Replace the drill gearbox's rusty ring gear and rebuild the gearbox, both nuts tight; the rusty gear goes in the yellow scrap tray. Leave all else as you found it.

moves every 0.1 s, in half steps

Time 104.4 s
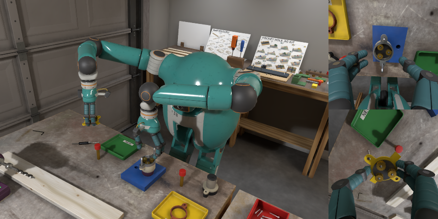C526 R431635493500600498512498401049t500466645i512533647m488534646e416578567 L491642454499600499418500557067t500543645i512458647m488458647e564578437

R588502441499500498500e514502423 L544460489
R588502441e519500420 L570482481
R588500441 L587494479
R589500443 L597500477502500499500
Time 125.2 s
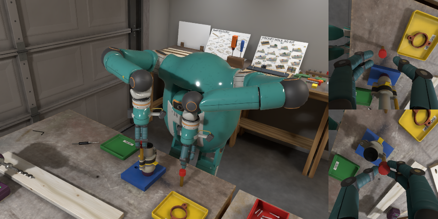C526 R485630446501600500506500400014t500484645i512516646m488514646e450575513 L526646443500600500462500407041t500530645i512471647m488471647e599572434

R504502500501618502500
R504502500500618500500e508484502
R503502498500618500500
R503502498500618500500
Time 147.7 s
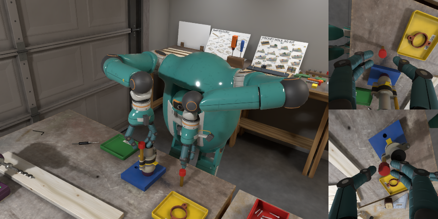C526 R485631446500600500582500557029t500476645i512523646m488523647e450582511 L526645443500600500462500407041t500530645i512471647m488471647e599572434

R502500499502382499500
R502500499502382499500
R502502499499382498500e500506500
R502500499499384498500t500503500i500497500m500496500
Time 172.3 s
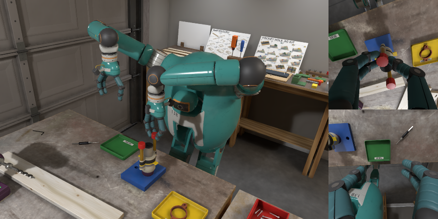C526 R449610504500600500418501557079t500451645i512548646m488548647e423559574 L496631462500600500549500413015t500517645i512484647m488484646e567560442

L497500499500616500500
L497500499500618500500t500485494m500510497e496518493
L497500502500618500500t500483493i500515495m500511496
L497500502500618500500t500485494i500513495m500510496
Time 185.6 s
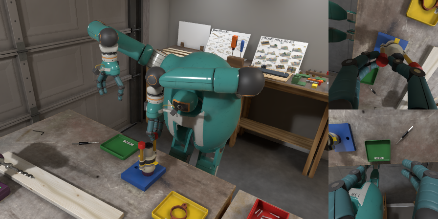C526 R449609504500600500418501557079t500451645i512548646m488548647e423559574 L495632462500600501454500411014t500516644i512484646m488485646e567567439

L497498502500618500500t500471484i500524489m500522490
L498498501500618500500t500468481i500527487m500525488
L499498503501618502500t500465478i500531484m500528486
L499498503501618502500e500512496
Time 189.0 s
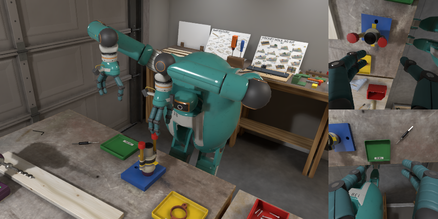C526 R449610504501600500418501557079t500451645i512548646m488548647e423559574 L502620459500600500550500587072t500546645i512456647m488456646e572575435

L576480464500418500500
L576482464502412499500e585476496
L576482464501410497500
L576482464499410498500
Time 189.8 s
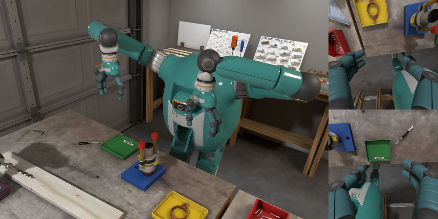C526 R449610504501600500418501557079t500451645i512548646m488548647e423559574 L536611443500600501428500570079t500549645i512452646m488452646e608568437

L531492485500452500500e530488513
L512496493500474500500
hold
hold
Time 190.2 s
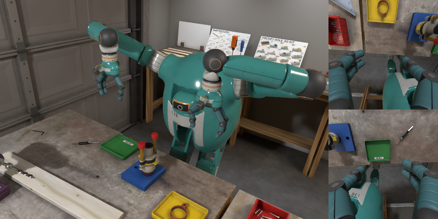C526 R449610504501600500418501557079t500451645i512548646m488548647e423559574 L539610442500600501418499557079t500549645i512452646m488452646e613566438

hold
L500500500
hold
hold
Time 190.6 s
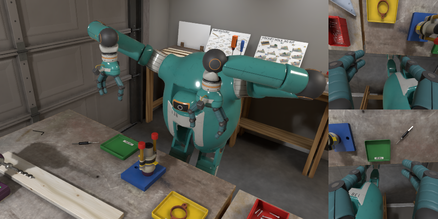C526 R449610504501600500418501557079t500451645i512548646m488548647e423559574 L539610442500600501418500557079t500549645i512452646m488452646e612566438

hold
hold
hold
hold
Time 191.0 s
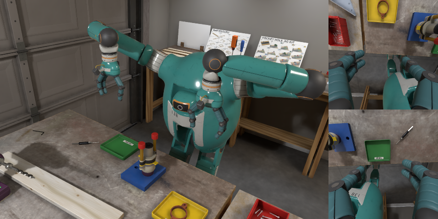C526 R449610504501600500418501557079t500451645i512548646m488548647e423559574 L539610442500600501418500557079t500549645i512452646m488452646e613566438

done
